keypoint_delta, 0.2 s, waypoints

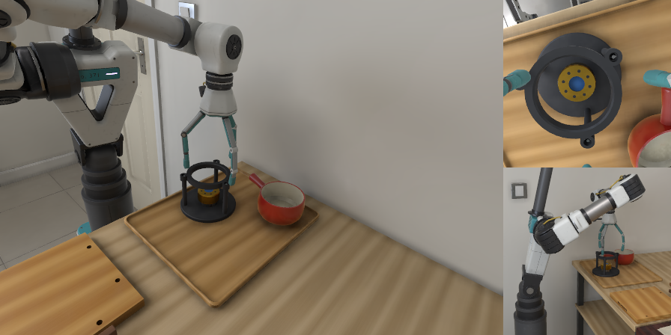R -54 384 641, 0 100 -1, 100 0 6, 137, tips 0 -74 200, 64 37 200, -67 38 200. Camera 518, 5 51 86, 100 -9 0

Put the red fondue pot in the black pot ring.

R600505487495498489501501513t500499500i502501500m501499500
